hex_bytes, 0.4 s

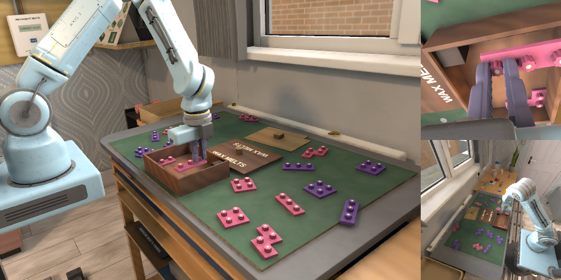R -51 345 779, 0 100 0, -82 1 -57, 12. Base. Camera 431, -3 37 93, 100 8 0

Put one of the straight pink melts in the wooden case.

80C80A80A800800800DF2800800800
